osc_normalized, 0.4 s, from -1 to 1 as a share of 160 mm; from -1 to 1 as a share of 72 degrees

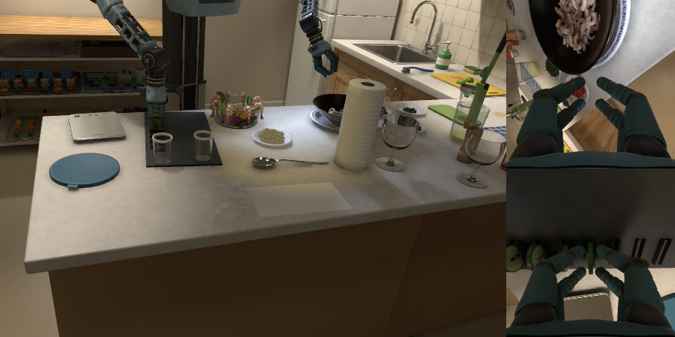R 348 -459 958, 0 0 -100, 85 -53 0, 14, tips 18 -15 131, 19 15 131, -19 15 131, -19 -15 131. L 511 307 1075, 57 12 -81, -80 -13 -58, 15, tips 19 16 131, 19 -15 131, -19 -16 131, -19 15 131. Base. Camera 1552 -1268 1570, -59 65 -47, 71 70 9

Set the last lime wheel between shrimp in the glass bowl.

[0.001, -0.002, 0.001, 0.000, 0.000, 0.000, 0.94, 0.000, 0.038, 0.000, 0.000, -0.032, 0.000, 0.000, -0.024, 0.000, 0.000, 0.034, 0.000, 0.000, 0.000, 0.000, 0.000, 0.000, 0.000, 0.74, 0.000, 0.000, 0.000, 0.000, 0.000, 0.000, 0.000, 0.000, 0.000, 0.000, 0.000, 0.000, 0.000, 0.000, 0.000]
